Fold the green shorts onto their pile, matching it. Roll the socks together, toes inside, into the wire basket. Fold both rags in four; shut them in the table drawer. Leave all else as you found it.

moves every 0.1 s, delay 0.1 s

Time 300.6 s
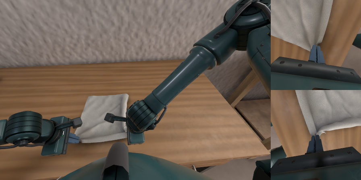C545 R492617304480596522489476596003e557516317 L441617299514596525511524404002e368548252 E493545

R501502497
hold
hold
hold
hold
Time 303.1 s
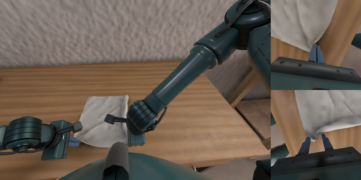C545 R494615303483597517489481597040e557515317 L441618297514596526511524404002e367548250 E493545

R510480502490497494500
R512481504492495495500
R515483507495493495500
R516486509498492495500
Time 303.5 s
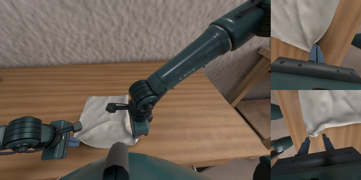C545 R498607304490599504482494598043e563507313 L441618297514596526511524404002e367548250 E493545

R513490508499493496500
R510493506499495497500
R506497504
R502499502
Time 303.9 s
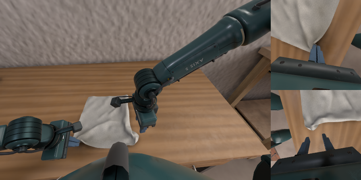C545 R503603307495600502473497596043e568505312 L441618297514596526511524404002e367548250 E493545

hold
R500500500500499500500
hold
hold
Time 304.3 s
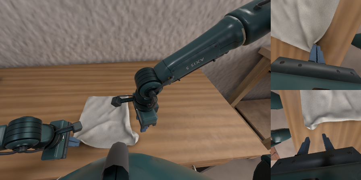C545 R504603308495600502472497596043e569505312 L441618297514596526511524404002e367548250 E493545

R497501496500501500500
R494503492500502501497
R490505488499503501500
R488506485499504502500
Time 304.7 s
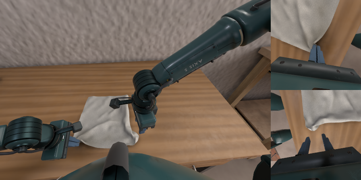C545 R502604305494600502474497597040e568505312 L441618297514596526511524404002e367548250 E493545

R487508484499505502500e483501503
R488509484499506502500e483502503
R489512486498506503500e486507504
R490514488498506503496e488510505
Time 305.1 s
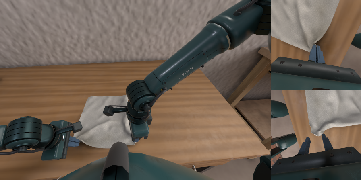C545 R497607299492600501482498598040e561506313 L441618297514596526511525404002e367548250 E493545

R493518492498506503500e489512505
R495520495499505502500
R498521498
R500520499500501501500
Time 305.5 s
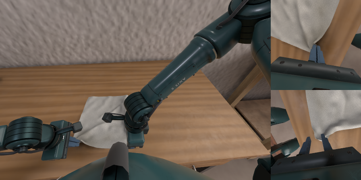C545 R494615295489599499489500599036e556511315 L441618297514596526511524404002e367549250 E493545

R501517501
R500512501
R500507500
hold
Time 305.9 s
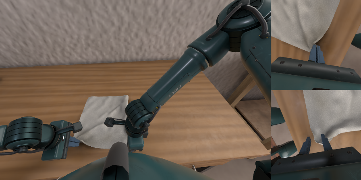C545 R494621296488599499490500599036e554517317 L441618297514596526511524404002e367548250 E493545

R500500500
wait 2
R500501500
R500502500
R500503500
R499503500500500500491
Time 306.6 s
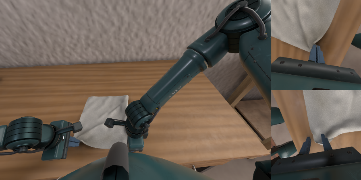C545 R494622296488599499490499599036e554518317 L441618297514596526511524404002e367548250 E493545

hold
R500502499
hold
R501502499499500500491
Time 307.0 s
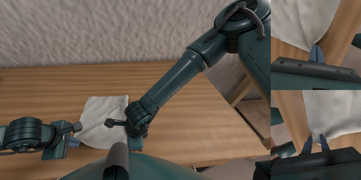C545 R494622296488599500489499599027e554518317 L441618297514596526511525404002e367549250 E493545

hold
R500502499499500500491
hold
R500503499
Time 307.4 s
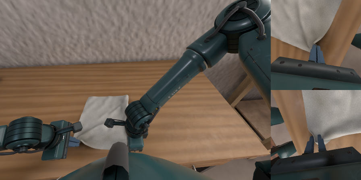C545 R494622296488599500489499599011e554518317 L441618297514596526511524404002e367549250 E493545

hold
R501503500500500500495
R501502500500500500495
hold
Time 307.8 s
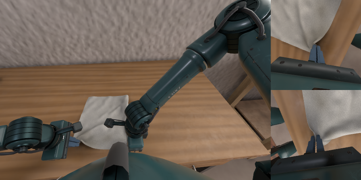C545 R494622296488599499489499599003e554518317 L441618297514596526511525404002e367549251 E493545

R500503500
hold
hold
R501502500
hold
hold
R500503500
hold
hold
R501502500
hold
hold
R500503500
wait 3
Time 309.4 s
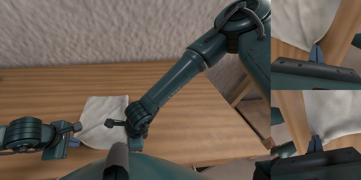C545 R494622295488599500489499599002e554518317 L441618297514596526511525404002e367548250 E493545

R501502500
hold
hold
R500503500
hold
hold
hold
R501502500
hold
hold
R500503500
hold
hold
hold
R501502500
hold
hold
R500503500
hold
hold
hold
R501502500
hold
hold
R500503500
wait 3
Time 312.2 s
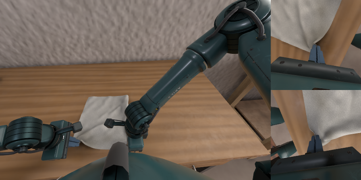C545 R494622295488599500489499599002e554518317 L441618297514596526511525404002e367548250 E493545

hold
hold
R501502500
hold
R500503500
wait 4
R500495502 L500495500499500499500
R500486505502500501500 L500488499497500499500
R500475508504500503500 L501480498494500499500
R499467510505500503500 L501475496492500499500
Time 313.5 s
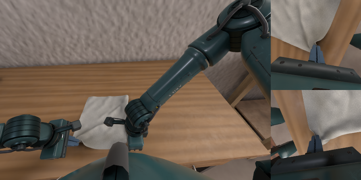C545 R494620296487599500489498599002e555516317 L441616297515596524511523403002e367547250 E493545

R499463513504500503500 L501472497492501499500
R499464515504500503500e517475488 L501471499493501499500e500486506
R499465516 L501470503495500500500
R498466516 L500469507
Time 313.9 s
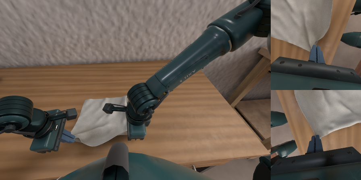C545 R494605302483598507490491599002e562506313 L441604296516598514510512401002e367543252 E493545

R498467518 L499469513
R498468520 L498469517
R498469521 L498469521
R498470522 L497470523
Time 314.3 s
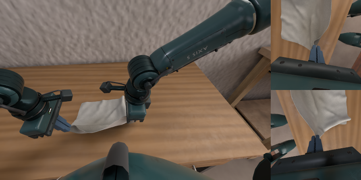C545 R493591309482598508490490599002e569500309 L441591301516598512511510401002e368538255 E493545

R498471522 L497472525
R498473522 L497472526
R498474523 L497472527
R498474523e500495497 L497473527e508488516
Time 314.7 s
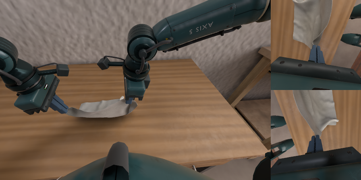C545 R492578319482598508490491599002e573499307 L440578311516598512511510401002e370534261 E493545

R497474524e498495498 L498474528e509487516
R497474525e497497499 L497474528
R498475526e496499500 L497474528
R498475527e494499501 L498474528
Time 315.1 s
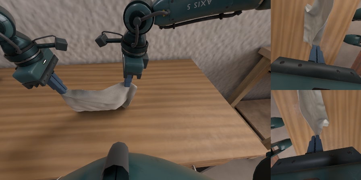C545 R491568329482598508490491599002e572497307 L439567323516598511511510401002e374529268 E493545

R497475528e492499502 L498475529
R498476530e489499502 L498476530
R498477531 L498477531501500500500
R498477531 L498477531
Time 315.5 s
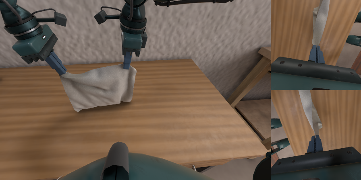C545 R490557341483598507490491599002e569497307 L438556335516598511511510401002e380525275 E493545

R498479531500500500500 L498478532
R498481531 L498480531
R498485526 L498484526
R499488519 L499488519
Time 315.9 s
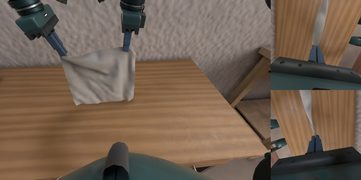C545 R489548354483598507490491599002e562498309 L437547348516598511511510401002e388520283 E493545

R500494510 L499494510
R500498504
hold
hold
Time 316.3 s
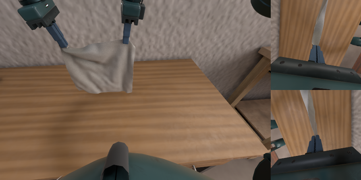C545 R489545359483598507490491599002e559499310 L437544353516598512511510401002e392518286 E493545

hold
hold
hold
hold
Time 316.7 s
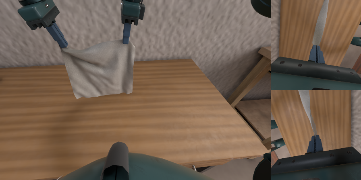C545 R489545359483598508490491599002e559499310 L437544353516598512511510401002e392518286 E493545

hold
hold
hold
hold
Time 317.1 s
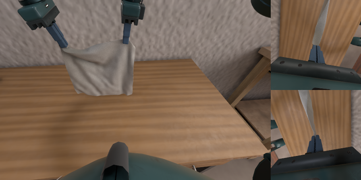C545 R489545359483598508490490599002e559499309 L437544353516598512511510401002e392518286 E493545

hold
hold
hold
hold
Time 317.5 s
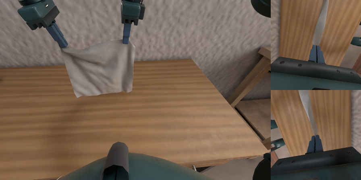C545 R489545359483598508490490599002e559499309 L437544353516598512511510401002e392518286 E493545

hold
hold
hold
hold
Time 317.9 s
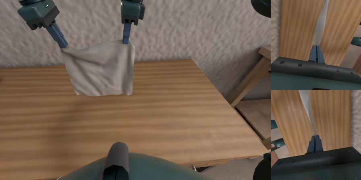C545 R489545359483598508490490599002e559499309 L437544353516598512511510401002e392518286 E493545

hold
hold
hold
hold
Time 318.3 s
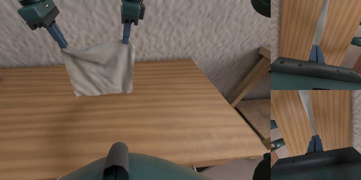C545 R489545359483598508490490599002e559499310 L437544353516598512511510401002e392518286 E493545

hold
hold
hold
hold
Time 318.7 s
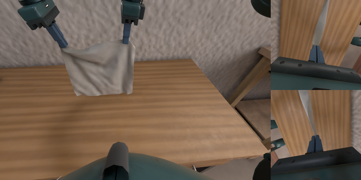C545 R489545359483598508490490599002e559499310 L437544353516598512511510401002e392518286 E493545

hold
hold
hold
hold
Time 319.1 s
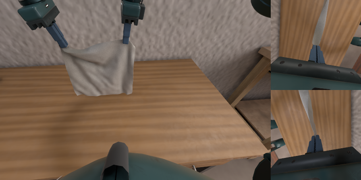C545 R489545359483598508490490599002e559499310 L437544353516598512511510401002e392518286 E493545

hold
hold
hold
hold
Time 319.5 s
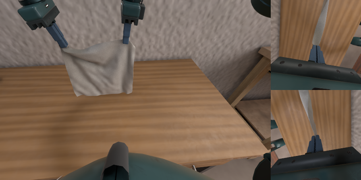C545 R489545359483598508490490599002e559499310 L437544353516598512511510401002e392518286 E493545

hold
hold
hold
hold
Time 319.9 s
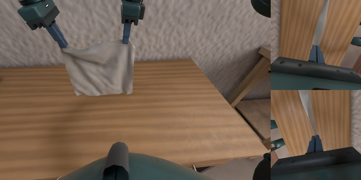C545 R489545359483598508490490599002e559499310 L437544353516598512511510401002e392518286 E493545

R500505504 L499505505
R500510509 L498511510
R501518514 L496520514
R502524514 L496527514
R502529507501499501500 L497530507
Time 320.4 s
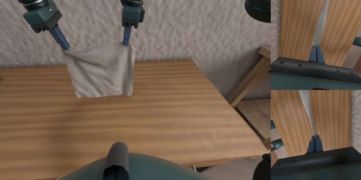C545 R489549362483598508490491599002e557501311 L436548356516598512511510401002e393520287 E493545

R502529498 L499531498
R502525486e513502501 L500527486
R502522477e515497498 L502523477
R503520473 L503520472499500500500
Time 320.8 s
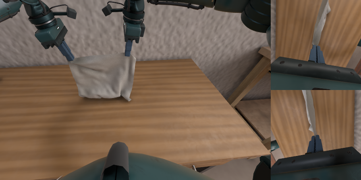C545 R490561362482598508489490599002e561505312 L435561356516598512511510401002e390526286 E493545

R504520472499500500500 L504520472
R503521473498500500500 L504521473498500500500
R503522473498500499500 L503521472498500500500
R503522473498500499500 L502521472498500499500
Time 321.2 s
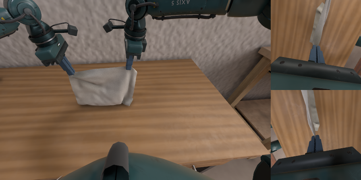C545 R491570350482598507489491599002e568505311 L437570345516598511511509401002e383531280 E493545

R503521473498500500500 L502521473497500499500e488505485
R503521473497500500500 L503522473497500500500
R504521474497500500500e505500499 L504521473497500500500
R503521473497500499500e503500500 L503521472497500500500
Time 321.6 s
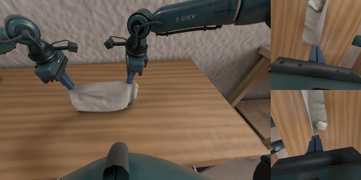C545 R492578339482598504489494599002e571506311 L438578333516598508511506401002e378533274 E493545

R502521473e502502501 L502520473497500500500
R503522473497500500500e502504501 L503521473497500499500
R503521474497500500500 L503521473
R503517478 L503517478498500500500
